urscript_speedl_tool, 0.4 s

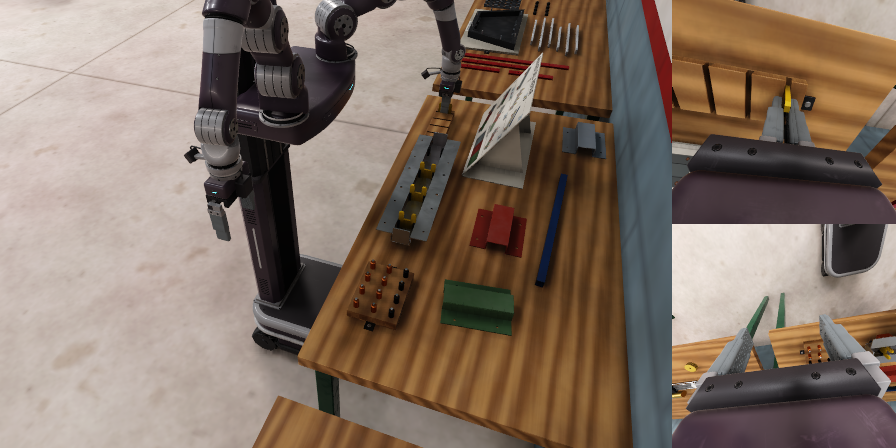R -228 687 762, 0 100 -1, 36 1 93, 94. L 390 938 1641, 0 100 0, 36 0 93, 9. Base. Camera 1855, -2 68 73, 100 2 0

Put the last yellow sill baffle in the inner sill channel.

speedl(in_tool([0.000, 0.000, 0.000, 0.00, 0.00, 0.00]), a=5) # right
rq_move(0) # right
speedl(in_tool([0.000, 0.001, -0.035, 0.00, 0.00, 0.00]), a=5) # left
rq_move(254) # left
set_base([0.000, 0.000, 0.000])
